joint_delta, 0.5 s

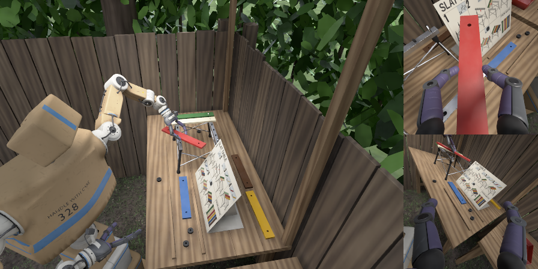R joints 21 38 -38 140 -41 -16 125, 274 3 292, 23 95 -22, 91 -13 39, 126, tips 0 -74 146, 0 74 147. L joints 46 127 -95 94 6 44 171, 215 655 264, 70 -19 -69, -25 -97 2, 42, tips 0 29 146, 0 -30 146. Torso joints 507. Base. Camera 732 -408 1151, -28 75 -60, 94 35 1

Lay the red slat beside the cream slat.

R502500500501499499503500 L789481558428129272525485t500485496i500520494 B500500500
